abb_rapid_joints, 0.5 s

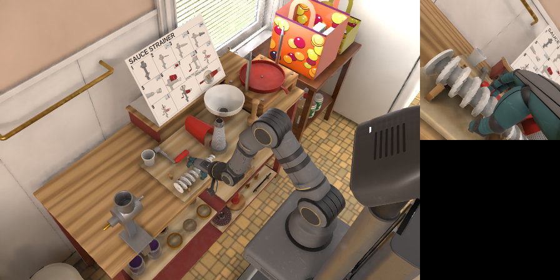R joints 3 44 7 125 5 -48 -7, 527 32 49, 37 -1 -93, 93 1 37, 55, tips 13 5 105, 18 74 106, 3 73 105. Torso joints 554. Base. Camera -33 582 1220, 42 -47 -78, -74 -67 1
MoveAbsJ [3.2,43.8,6.6,124.9,4.7,-47.6,-7.1], vmax, fine, tool0;
g_MoveTo 55.3;
Set_thumb [13.0,5.4,104.5];
Set_index [17.5,73.5,105.6];
Set_middle [3.4,73.1,105.5];
Set_torso [554.3];
Set_base [0.0,0.0,0.0];

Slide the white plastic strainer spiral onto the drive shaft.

g_MoveTo 40.0;
Set_thumb [13.1,13.0,104.5];
Set_index [17.5,66.6,105.6];
Set_middle [3.4,64.1,105.5];
Set_base [0.0,-0.2,0.0];
